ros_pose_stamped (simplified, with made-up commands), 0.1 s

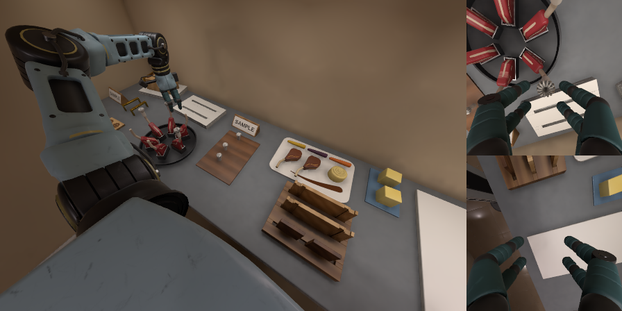R 385 -294 219, 0 0 -100, 99 -14 0, 59, tips 19 -38 131, 19 38 131, -19 37 131, -19 -37 131. L 386 642 134, 0 0 -100, 30 95 0, 42, tips 19 30 131, 19 -29 131, -19 -29 131, -19 28 131. Base. Head 41 52. Camera 109 51 529, 47 41 -79, 66 -75 0
right_pose: {position: {x: 0.3845, y: -0.2939, z: 0.2187}, orientation: {x: -0.754, y: -0.656, z: -0.001, w: 0.002}}
right_gripper: {position: 0.0593}
right_thumb: {thumb_x: 0.0188, thumb_y: -0.0378, thumb_z: 0.1308}
right_index: {index_x: 0.0186, index_y: 0.0377, index_z: 0.1313}
right_middle: {middle_x: -0.0186, middle_y: 0.0375, middle_z: 0.1310}
right_ring: {ring_x: -0.0186, ring_y: -0.0375, ring_z: 0.1314}
left_pose: {position: {x: 0.3857, y: 0.6417, z: 0.1335}, orientation: {x: -0.151, y: -0.988, z: 0.001, w: 0.000}}
left_gripper: {position: 0.0423}
left_thumb: {thumb_x: 0.0187, thumb_y: 0.0298, thumb_z: 0.1311}
left_index: {index_x: 0.0186, index_y: -0.0288, index_z: 0.1309}
left_middle: {middle_x: -0.0186, middle_y: -0.0289, middle_z: 0.1309}
left_ring: {ring_x: -0.0186, ring_y: 0.0284, ring_z: 0.1314}
base: {forward: 0.0000, left: 0.0000, turn_left: 0.000}
head: {pan: 0.720, tilt: 0.901}

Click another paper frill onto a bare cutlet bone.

right_pose: {position: {x: 0.3845, y: -0.2940, z: 0.2186}, orientation: {x: -0.754, y: -0.656, z: -0.001, w: 0.002}}
right_gripper: {position: 0.0597}
right_thumb: {thumb_x: 0.0188, thumb_y: -0.0380, thumb_z: 0.1308}
right_index: {index_x: 0.0186, index_y: 0.0380, index_z: 0.1313}
right_middle: {middle_x: -0.0186, middle_y: 0.0381, middle_z: 0.1310}
right_ring: {ring_x: -0.0186, ring_y: -0.0382, ring_z: 0.1313}
left_pose: {position: {x: 0.3863, y: 0.6420, z: 0.1425}, orientation: {x: -0.151, y: -0.988, z: 0.001, w: 0.000}}
left_gripper: {position: 0.0425}
left_thumb: {thumb_x: 0.0187, thumb_y: 0.0296, thumb_z: 0.1312}
left_index: {index_x: 0.0186, index_y: -0.0299, index_z: 0.1308}
left_middle: {middle_x: -0.0186, middle_y: -0.0294, middle_z: 0.1308}
left_ring: {ring_x: -0.0186, ring_y: 0.0290, ring_z: 0.1313}
head: {pan: 0.719, tilt: 0.901}
